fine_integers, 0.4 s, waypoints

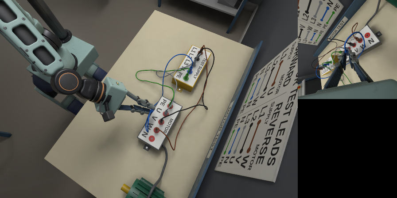R 518 -9 136, 65 32 -69, -16 -83 -53, 11. Base. Camera 631 -142 700, -21 28 -94, 86 50 -5
51764,-872,13638,-24821,4621,-8667,1077,0,0,0

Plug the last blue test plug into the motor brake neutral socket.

55504,-8199,13599,-28005,1225,-11662,0,28,-26,-9
